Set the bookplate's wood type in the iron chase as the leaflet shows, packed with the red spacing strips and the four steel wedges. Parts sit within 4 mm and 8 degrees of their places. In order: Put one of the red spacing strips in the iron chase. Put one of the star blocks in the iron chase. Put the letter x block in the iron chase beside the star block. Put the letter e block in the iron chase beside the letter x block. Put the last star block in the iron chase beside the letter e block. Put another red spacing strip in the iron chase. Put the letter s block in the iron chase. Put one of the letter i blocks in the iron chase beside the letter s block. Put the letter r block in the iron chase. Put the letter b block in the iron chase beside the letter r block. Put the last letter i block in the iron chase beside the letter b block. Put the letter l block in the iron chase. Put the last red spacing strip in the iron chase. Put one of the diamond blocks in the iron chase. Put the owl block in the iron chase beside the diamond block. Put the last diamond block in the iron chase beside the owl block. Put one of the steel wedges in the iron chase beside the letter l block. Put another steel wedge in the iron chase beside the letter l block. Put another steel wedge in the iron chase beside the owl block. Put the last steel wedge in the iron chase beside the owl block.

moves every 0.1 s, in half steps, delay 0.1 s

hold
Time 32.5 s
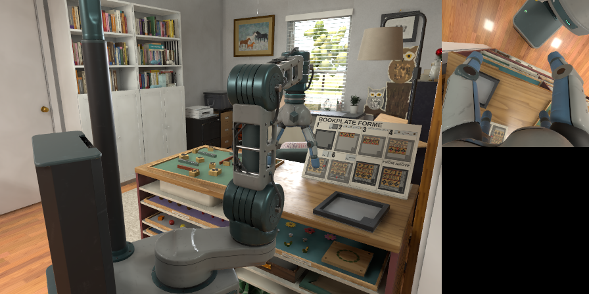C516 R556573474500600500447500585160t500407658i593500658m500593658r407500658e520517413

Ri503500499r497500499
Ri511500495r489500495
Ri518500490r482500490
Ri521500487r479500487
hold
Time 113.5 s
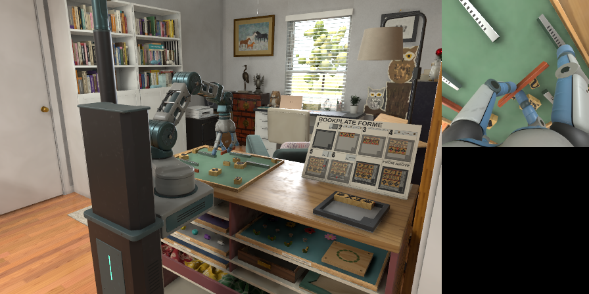C516 R509609630505600498584495447004t500489658i608500650m500512658r386500647e466524576

R569490416498476502500
R579496400498470500500e524484455
R586500390500466500500e531488454
R588500387500466500500e535488454
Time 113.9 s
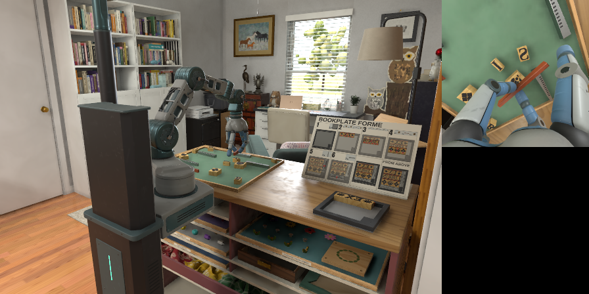C516 R524607612505600499593495464004t500489658i608500651m500512658r386500647e470519567

R592500385498466500500
R590500385498466500500
R588498387500466500500
R588500387500466500500
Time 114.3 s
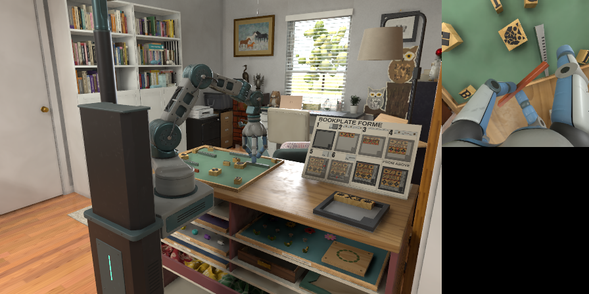C516 R543607587505600500599495488004t500489658i608500651m500512658r386500646e479516558

R590500387498466500500
R590500387498466500500
R590500387500466500500e564516463
R590500385500466498500e568522460
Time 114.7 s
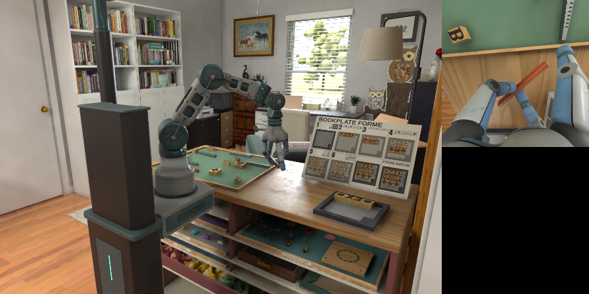C516 R563607563505600501599495514004t500489658i608500651m500512658r386500646e491516550

R588500385500466498500e572524458
R590500387500466500500
R590500387500466500500
R590500387500466498500
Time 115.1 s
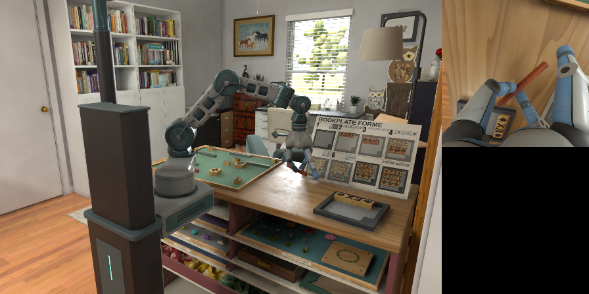C516 R582607539504600502592495538004t500489658i608500651m500512658r386500646e507521541

R590502387500468498500
R590508387500468498500
R588518387500468498500
R582528392500468498500e584556428
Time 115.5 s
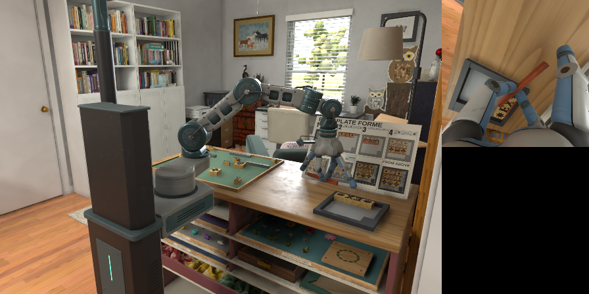C516 R601608515503600504580495560004t500489658i608500651m500512658r386500646e527528528

R571536408500472498500
R558538429498478498500
R541532452498486498500
R525522473500492498500
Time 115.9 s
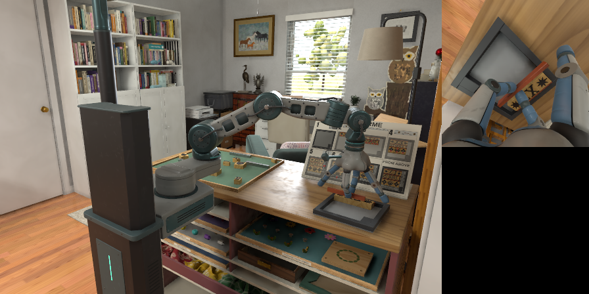C516 R615615497503600504567495574004t500489658i608500651m500512658r386500646e544539514

R511512489500496498500
hold
hold
R500498502
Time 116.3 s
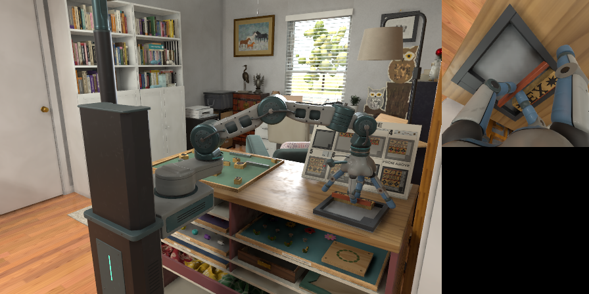C516 R617618494503600504565495576004t500489658i608500651m500512658r386500646e547543511

hold
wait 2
R500498502
hold
hold
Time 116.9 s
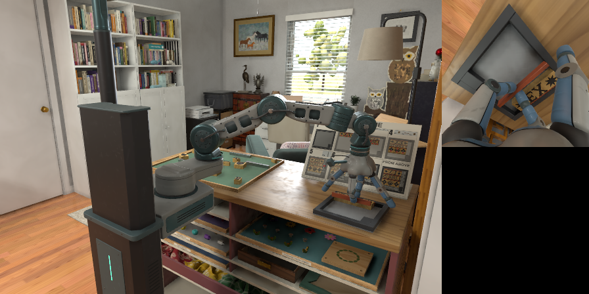C516 R618617495503600504565495576004t500489658i608500651m500512658r386500646e547542511

hold
R500500500502498504500
R500504498504496506500
R502516496t500504499i501500499r499500499
R500528498502498502500
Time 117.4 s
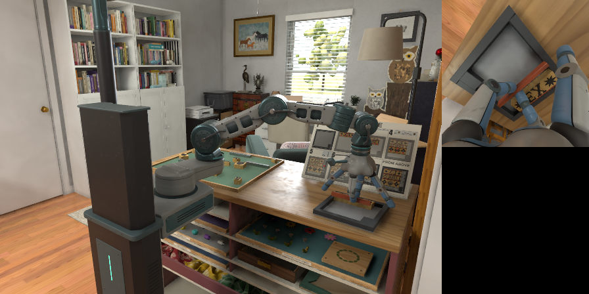C516 R618618495501600505564496576004t500489658i608500651m500512658r386500646e548543510

R498530500i502500499m500494497
R498526500t500504498i502500499r499500499
R498518502
R496510504i501500499r499500499
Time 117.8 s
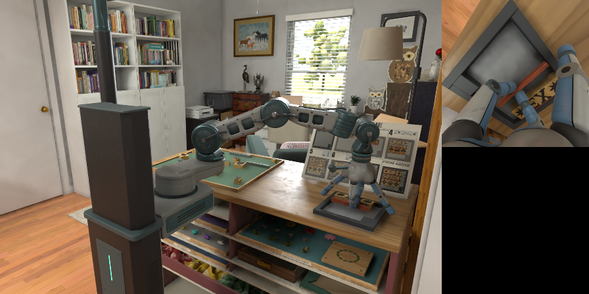C516 R618623494500600506564496577004t500489658i609500649m500512658r385500646e549545510

hold
R498502502
hold
hold
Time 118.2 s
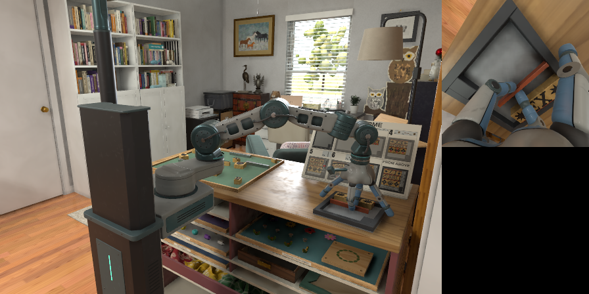C516 R617625495500600506564496577004t500489658i610500649m500512658r384500645e549546510

hold
Rt500502499m500497499
Rt500501500m500499500
Rt500498500m500502500
Rt500496500m500504500
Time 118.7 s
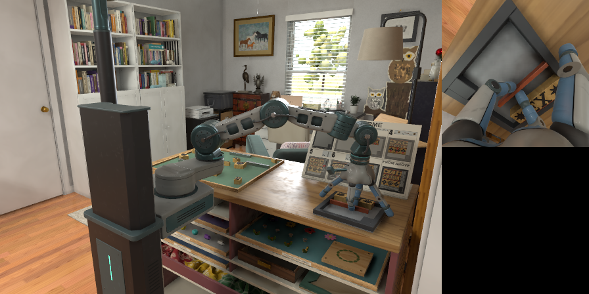C516 R617625495500600506564496577005t500489659i610500649m500513658r384500645e549546510

Rt500492499i504500497m500506499r498500498
Rt500494499i509500494m500504499r495500496
Rt500498500i510500493m500501500r494500495
Ri508500493r495500495
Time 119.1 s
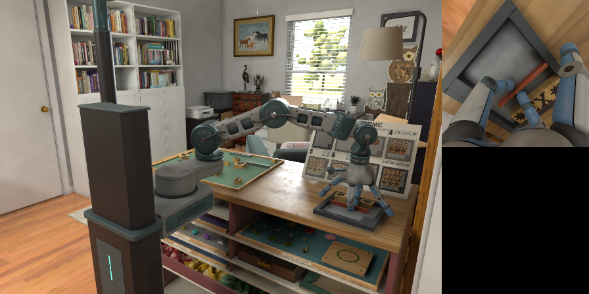C516 R617625495500600506564496577017t500482658i614500646m500518657r382500644e549546510

R500494500t500501500i505500495r496500496
R500480500
R498466494498506500500i502500498
R495454484494516496500
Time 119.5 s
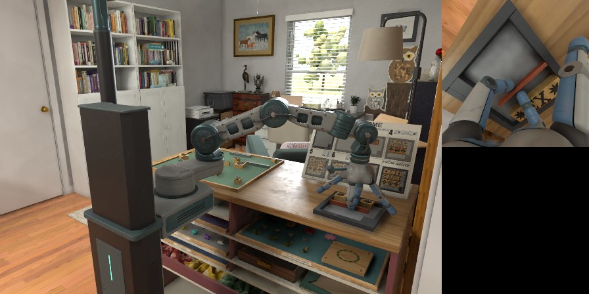C516 R617623495500600506564496577016t500483658i623500640m500517658r377500639e549545510

R490458465488534491500i501500499e473480517
R483474445483552489500e469490522
R480490429479566489500
R478498421472574491500
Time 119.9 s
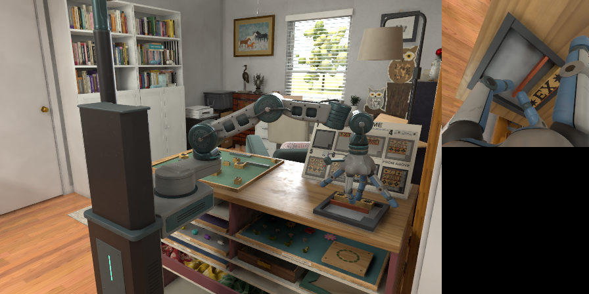C516 R615615488506600498580497560016t500483658i624500639m500517658r376500639e544541513

R478502419468576494500
R480504423468572498500
R483510435474562501500
R486520453480544503500
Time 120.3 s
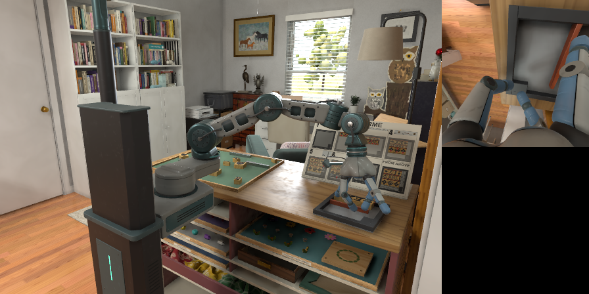C516 R611615471504597475599499512016t500483658i624500638m500517658r376500639e545541515

R491524474488524503500
R497522490494510502500
R502514500
R508506508
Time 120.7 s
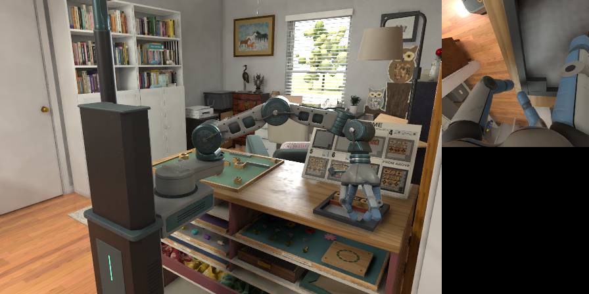C516 R609619464497594466600500490016t500483658i624500638m500517658r376500639e550544514

R513502513
R513500515
R513500517
R513500517
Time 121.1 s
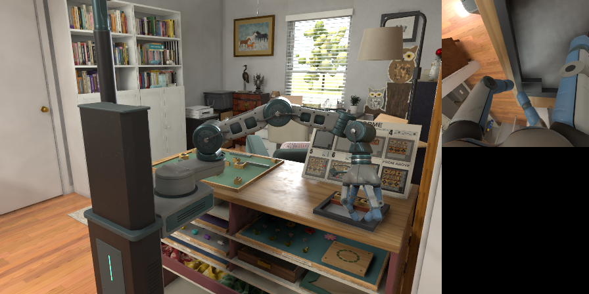C516 R611620466497594466600500490016t500483658i624500638m500517658r376500639e552545515

R513502515
R513500515
R509500511
R508500508
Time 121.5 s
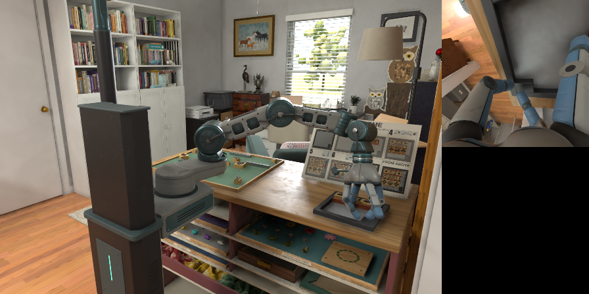C516 R614620469497594466600500490016t500483658i624500638m500517658r376500639e554546516

Ri502500498
Ri502500498
hold
hold
R498498498
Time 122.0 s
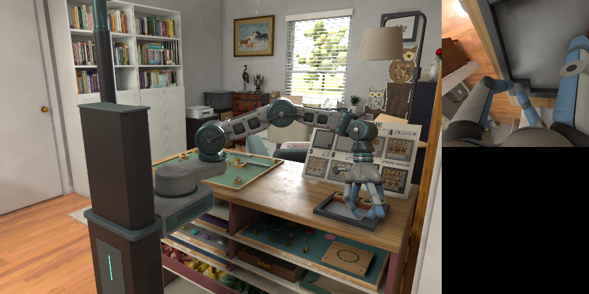C516 R615620470497594466600500491016t500483658i623500639m500517658r376500639e555546516

R496494496i503500497
R496480496
R496464498i500500499
R492450508504496500500i499500501e490478503
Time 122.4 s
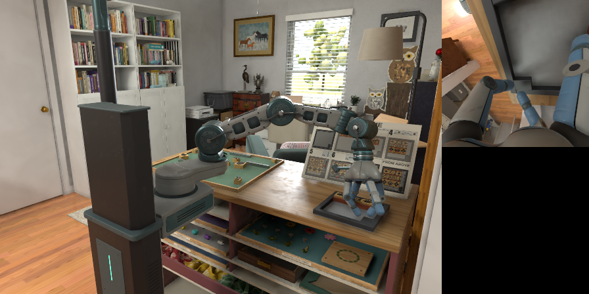C516 R614617470497594466600500490016t500483658i625500637m500517658r376500639e554545516

R487444521510490501500t500495500m500505500e478470507
R476456545516482499500t500485500m500515500
R461476564520474501500
R445490589524464501500
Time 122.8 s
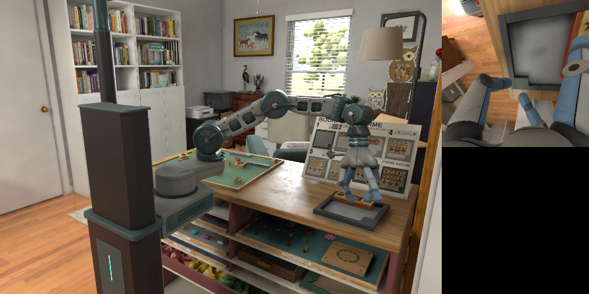C516 R610608476500597474600500500033t500473658i624500638m500526658r376500638e549539518

R438496607526456503500
R432498615526452505500e408500535
R432500617524452507500e413504525
R432500619518450507500
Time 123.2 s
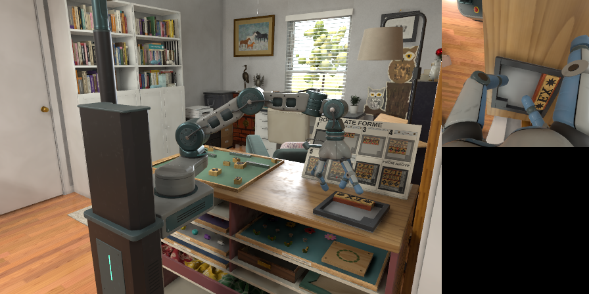C516 R597607499503600492595500532045t500468658i624500638m500532658r376500638e530537526

R431500621512450507500
R431500624508450504500
R431500624504450502500e428478544
R431500623502450502500
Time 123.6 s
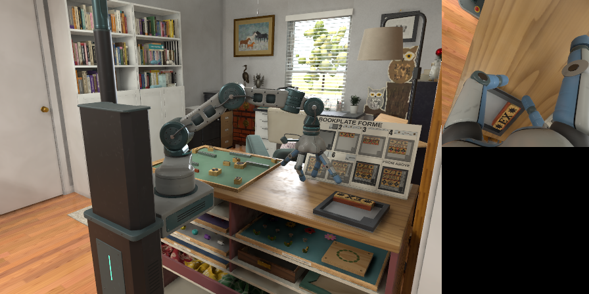C516 R582607525501600500577500564045t500468658i624500638m500532658r376500638e513533533

R431500623500450502500
R433500623500450500500
R431500624500450500500
R429498622500450502500e448492541
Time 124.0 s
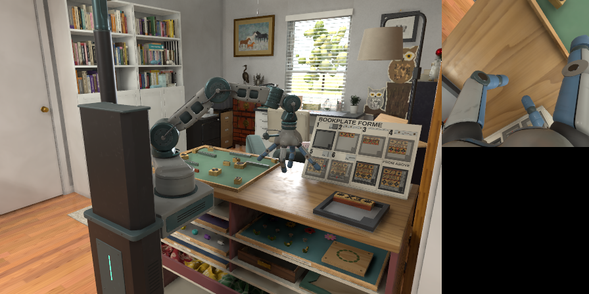C516 R567607551501600500548500588045t500468658i624500638m500532658r376500638e498528543

R431500623500450502500e450500539
R433500623502450500500
R431500623502450500500
R433500623500450502500
